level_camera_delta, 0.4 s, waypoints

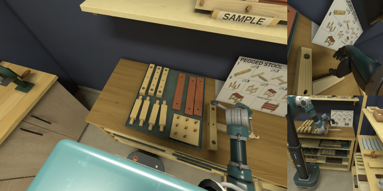R 501 623 239, 29 96 -1, 72 -21 66, 42, tips 15 18 124, 21 75 126, 4 75 125, -12 76 122, -28 78 110. Base. Head 18 60. Camera 1583, 0 86 50, 100 0 0

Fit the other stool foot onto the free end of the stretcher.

R479490560524552505501t500500500i500500500m500500500r500500500l500500500 B500500500
